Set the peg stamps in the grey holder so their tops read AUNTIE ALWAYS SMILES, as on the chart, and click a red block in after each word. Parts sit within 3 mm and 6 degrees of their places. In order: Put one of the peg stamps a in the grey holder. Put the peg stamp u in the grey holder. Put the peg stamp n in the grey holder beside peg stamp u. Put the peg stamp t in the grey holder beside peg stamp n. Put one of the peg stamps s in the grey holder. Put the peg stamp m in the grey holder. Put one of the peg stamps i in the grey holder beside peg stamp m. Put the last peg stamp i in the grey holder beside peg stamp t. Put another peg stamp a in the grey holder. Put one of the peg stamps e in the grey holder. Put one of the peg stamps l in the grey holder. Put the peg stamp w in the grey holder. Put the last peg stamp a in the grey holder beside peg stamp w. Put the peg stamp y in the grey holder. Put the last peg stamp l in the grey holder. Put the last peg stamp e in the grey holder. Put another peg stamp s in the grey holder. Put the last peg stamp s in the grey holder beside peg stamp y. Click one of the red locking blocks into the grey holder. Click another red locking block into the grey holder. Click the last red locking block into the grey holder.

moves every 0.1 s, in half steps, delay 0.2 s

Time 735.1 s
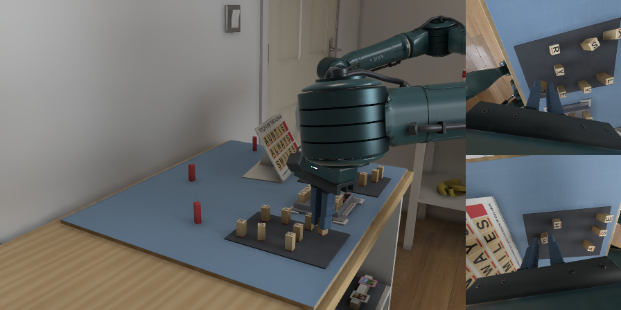C518 R560589521499600500592501460019e632517539 L540593433499600499456500590013e527526360

L509486547500602500500
L509496547500604500500
L509502545500602500500
L509502547500604500500e501498548
L509500547500604500500e503494549
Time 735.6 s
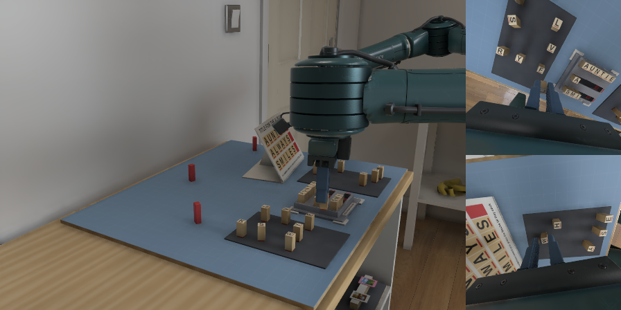C518 R560589521499600500592501460019e632517539 L543587445499600499544501590013e526522373

L509498547500602500500e505496547
L509500547500602500500e507500547
L509500547500604500500e507502545
L507500545500600500500e509502543
L508500541500590500500e510500539
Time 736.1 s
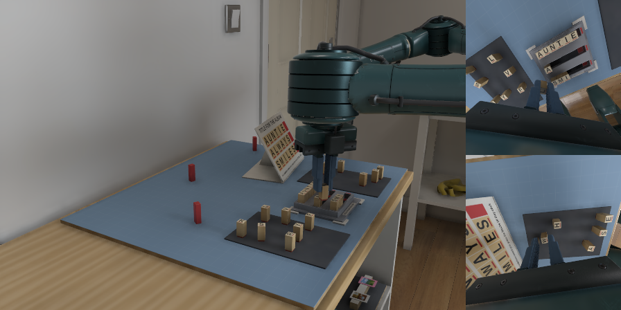C518 R560589521499600500592501460019e632517539 L545587458499600499598501518013e528522386

L507500531500568500500
L504500519502544500500
L501500508502522500500
hold
hold
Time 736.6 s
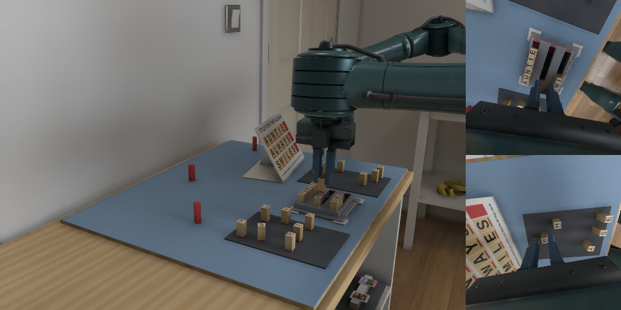C518 R560589521499600500592501460019e632517539 L547587467499600499586500449013e530523395

hold
L500512500
L500524500
L500532500
L500530500
L500526498
